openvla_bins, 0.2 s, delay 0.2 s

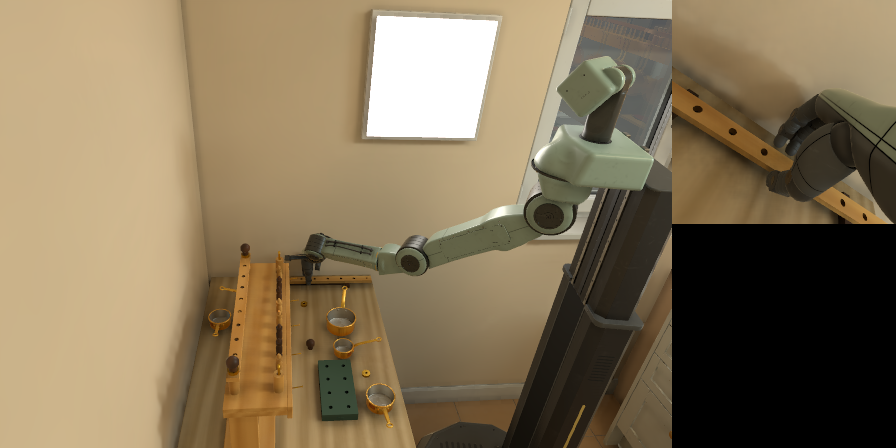R -106 198 1843, -6 83 55, -8 -55 83, 33, tips 19 31 149, 31 83 150, 8 83 150, -13 49 80. Base. Camera 1147, 5 -86 -51

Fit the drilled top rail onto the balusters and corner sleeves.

128 128 128 127 129 128 23 128 126 127 128 129 128 128 128 128 128 128 128 128 128 128
